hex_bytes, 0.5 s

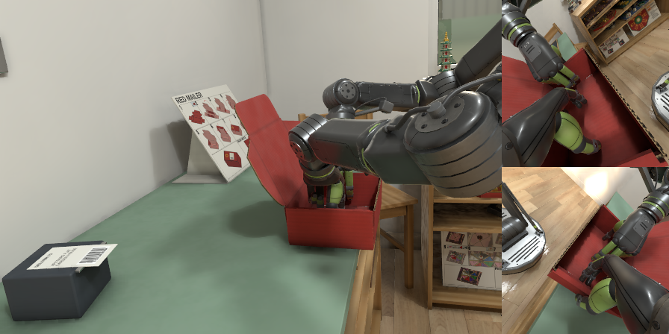R 191 316 924, 6 97 22, -32 23 -92, 22, tips 16 26 124, 24 63 125, 6 64 123, -10 41 60, -21 40 55. L 136 336 797, 0 100 0, -31 0 -95, 77, tips 16 -2 125, 23 -95 125, 6 -93 124, -10 -41 65, -21 -39 59. Base. Camera 1132, -2 25 97, 100 10 0

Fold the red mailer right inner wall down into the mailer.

7F97FC7F0800800800EC980D83D7E67F77E17F88057DF7FB8067FF7F47FE8067F08058017FD8008008002F9800800800800800800800800800800800800800800800800800800
